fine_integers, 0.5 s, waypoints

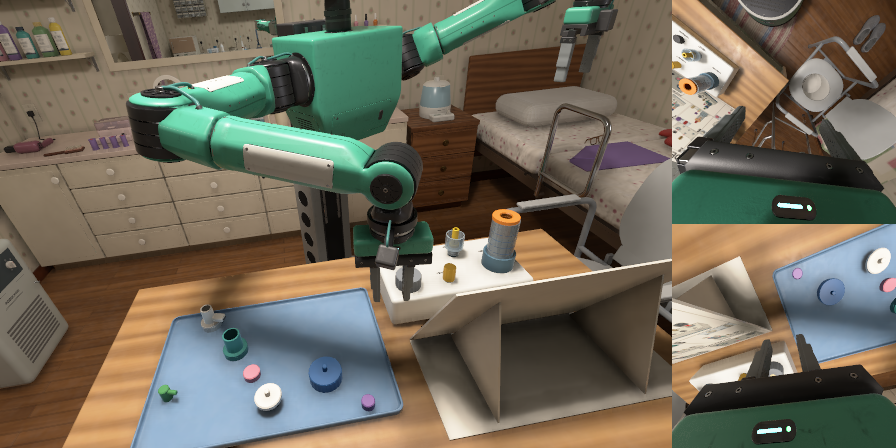R 632 -387 175, -1 1 -100, -63 -77 0, 36. L 597 212 415, 0 0 -100, 0 100 0, 110. Base. Camera 927 -697 579, -69 49 -53, 62 78 -8
63200,-38682,17491,-29536,10576,132,3645,59686,21151,41452,1,-31404,-7,11000,0,0,0

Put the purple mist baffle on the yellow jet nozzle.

67242,-48135,4938,-30344,8170,30,3645,59715,21161,41404,3,-31411,-3,11000,-3,-5,-3
